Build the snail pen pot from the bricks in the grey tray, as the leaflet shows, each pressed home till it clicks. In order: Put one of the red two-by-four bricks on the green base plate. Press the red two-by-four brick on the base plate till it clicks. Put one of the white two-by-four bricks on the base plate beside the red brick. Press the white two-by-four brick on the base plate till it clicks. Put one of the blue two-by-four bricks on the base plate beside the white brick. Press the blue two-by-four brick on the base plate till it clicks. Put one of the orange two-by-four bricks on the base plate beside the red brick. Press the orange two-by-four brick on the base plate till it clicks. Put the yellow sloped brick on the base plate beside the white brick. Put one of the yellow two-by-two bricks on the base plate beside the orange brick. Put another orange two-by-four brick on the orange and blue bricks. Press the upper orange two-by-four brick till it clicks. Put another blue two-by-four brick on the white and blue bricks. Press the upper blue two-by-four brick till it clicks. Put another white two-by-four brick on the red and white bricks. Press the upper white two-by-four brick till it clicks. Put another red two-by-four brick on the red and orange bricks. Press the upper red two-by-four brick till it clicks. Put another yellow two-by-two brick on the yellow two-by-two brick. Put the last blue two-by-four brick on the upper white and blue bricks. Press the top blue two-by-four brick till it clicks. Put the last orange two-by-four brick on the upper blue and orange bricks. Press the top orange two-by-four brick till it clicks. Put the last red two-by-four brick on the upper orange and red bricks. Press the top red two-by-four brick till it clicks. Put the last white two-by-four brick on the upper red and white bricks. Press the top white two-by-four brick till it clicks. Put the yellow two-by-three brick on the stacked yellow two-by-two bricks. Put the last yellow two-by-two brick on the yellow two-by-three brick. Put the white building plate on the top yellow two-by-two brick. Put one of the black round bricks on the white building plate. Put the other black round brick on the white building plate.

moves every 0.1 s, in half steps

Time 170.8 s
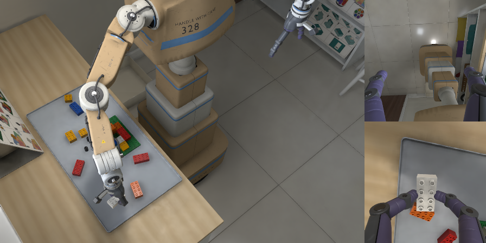C557 R457844384500600500426500567025t500480645i500522646e443750430 L605746494500600500422500437126t500575646i500426647e608678549

R500448504e506456498 L500452502e490458494
R500454504e510460499 L500458504e496460494
R502454504e510462499 L500458504e498460494
R502454504e510460499 L500456504e498458494
R500462506e514462497 L500462504e502462494
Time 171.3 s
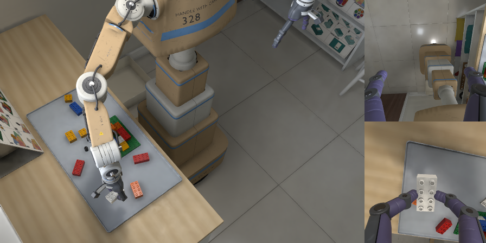C557 R457832384500600500426500567025t500480645i500522646e443738430 L605735493500600500422500437126t500575646i500426647e608667548

R500478506e516478497 L500480506e504476494
hold
hold
hold
hold
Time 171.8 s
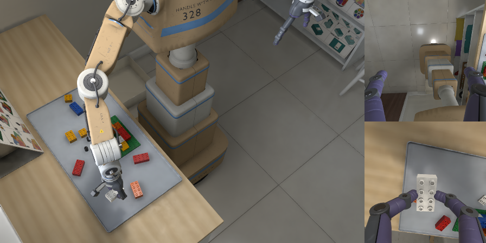C557 R457830384500600500426500567025t500480645i500522646e444736430 L605732493500600500422500437126t500575646i500426647e609663549

R500496508
R501500524
R500504548500502500500
R498510580500504500500
R499516606500504500500
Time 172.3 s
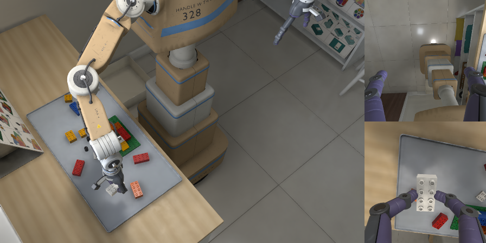C557 R457832393499600500427500568025t500480645i500522646e435735434 L605732493500600500422500437126t500575646i500426647e609663549

R500518624500506500500
R502520628500508498500
R501522632500508498500
R499524632502508498500
R499524632502508498500
